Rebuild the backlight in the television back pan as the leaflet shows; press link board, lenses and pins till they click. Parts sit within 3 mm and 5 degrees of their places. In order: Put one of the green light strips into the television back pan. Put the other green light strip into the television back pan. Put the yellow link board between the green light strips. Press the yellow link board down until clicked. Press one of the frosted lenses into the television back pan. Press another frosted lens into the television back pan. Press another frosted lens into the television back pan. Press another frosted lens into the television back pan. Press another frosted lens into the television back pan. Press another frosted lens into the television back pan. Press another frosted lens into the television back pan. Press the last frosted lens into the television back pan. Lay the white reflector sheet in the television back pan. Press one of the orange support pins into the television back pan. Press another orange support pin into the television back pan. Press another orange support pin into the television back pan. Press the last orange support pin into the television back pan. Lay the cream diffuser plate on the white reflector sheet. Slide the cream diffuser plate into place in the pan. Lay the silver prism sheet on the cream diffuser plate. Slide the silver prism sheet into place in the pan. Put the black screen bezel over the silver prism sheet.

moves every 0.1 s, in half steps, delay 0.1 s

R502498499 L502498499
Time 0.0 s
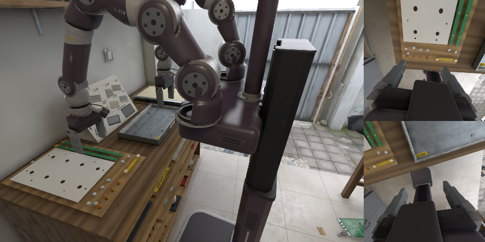C530 R476593464499600500542500591094e504471460 L412602392499600500543500591094e450486383

B500500498
B500500492
B500500483
B500500474
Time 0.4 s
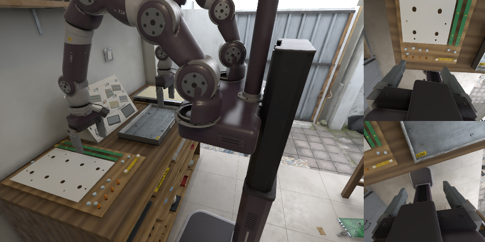C530 R477593465499600500543500590094e504471461 L412602393500600500544500590094e450486383

B500501465
B500501457
B500501449
B500500443
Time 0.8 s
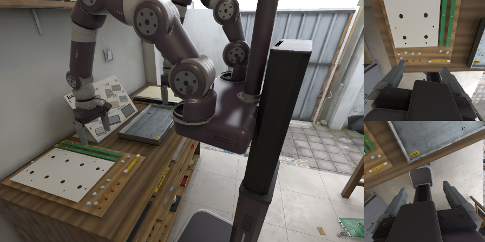C530 R484593471499600500553500585094e509471464 L412602407500600500553500585094e448486392

B500501436
B501501430
B501501425
B500501421
